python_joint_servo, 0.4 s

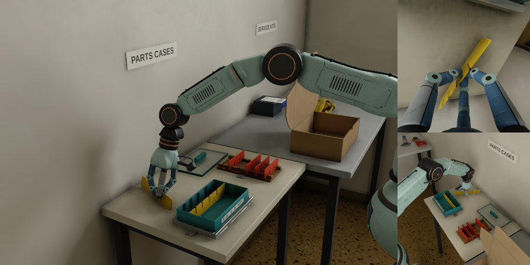R joints -18 57 58 14 46 -58, 632 274 29, 11 26 -96, 36 89 29, 2, tips 0 -11 147, 6 4 147, -7 4 146. Torso joints 264. Base. Camera -63 1074 626, 52 -78 -35, -84 -55 -3
arm.servo_j([-0.318, 1.001, 1.013, 0.239, 0.809, -1.020])
arm.gripper.move(0.002)
arm.move_thumb(0.000, -0.011, 0.147)
arm.move_index(0.006, 0.004, 0.147)
arm.move_middle(-0.007, 0.004, 0.146)
torso.move(0.264)
base.move(0.000, 0.000, 0.000)

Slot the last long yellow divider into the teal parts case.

arm.servo_j([-0.317, 0.967, 1.047, 0.230, 0.805, -1.021])
arm.gripper.move(0.029)
arm.move_thumb(0.000, 0.016, 0.129)
arm.move_index(-0.023, -0.013, 0.119)
arm.move_middle(0.023, -0.013, 0.120)
